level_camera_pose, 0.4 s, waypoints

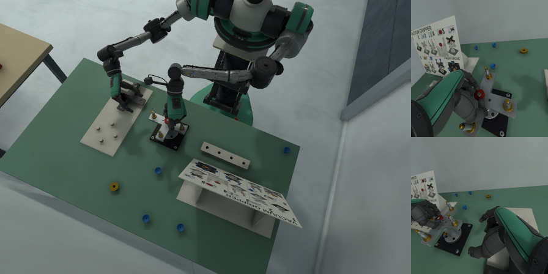R -237 877 506, 71 64 -29, -38 0 -92, 46, tips 15 5 124, 15 89 125, 6 44 74, -10 40 66, -21 39 59. L -93 879 419, -27 96 -9, -32 0 95, 13, tips 18 -27 107, 17 -65 108, 7 -44 68, -10 -42 60, -22 -40 54. Base. Camera 1004, 7 92 37, 100 -8 0
R441719376571564471462500408046t500500500i500500500m500500500r500500500l500500500 L477720355473596491468500595013t500500500i500500500m500500500r500500500l500500500 B500500500

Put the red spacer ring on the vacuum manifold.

Rl500501499 L477723355473596491469500595010t500499500i500504498
